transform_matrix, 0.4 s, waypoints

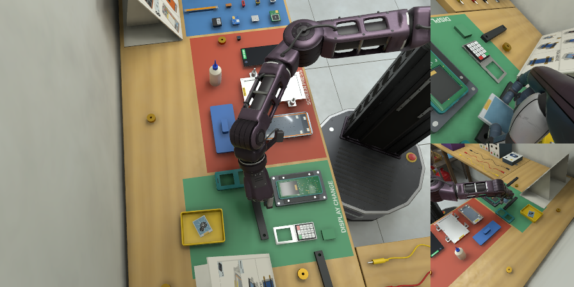R 502 -412 51, -3 4 -100, 78 63 0, 20, tips 14 16 91, 14 60 92, 5 37 53, -8 35 47, -19 35 43. Base. Camera 736 -440 901, -34 -15 -93, -38 93 -1
matrix: -0.626 0.779 -0.032 0.502 0.778 0.627 0.038 -0.412 0.050 -0.001 -0.999 0.051; gripper: 0.020; thumb: 0.014 0.016 0.091; index: 0.014 0.060 0.092; middle: 0.005 0.037 0.053; ring: -0.008 0.035 0.047; little: -0.019 0.035 0.043
base: 0.000 0.000 0.000

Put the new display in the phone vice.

matrix: -0.506 0.860 -0.060 0.456 0.854 0.510 0.106 -0.348 0.122 0.003 -0.993 0.039; gripper: 0.005; thumb: 0.014 0.023 0.089; index: 0.015 0.051 0.089; ring: -0.009 0.035 0.048; little: -0.018 0.035 0.043
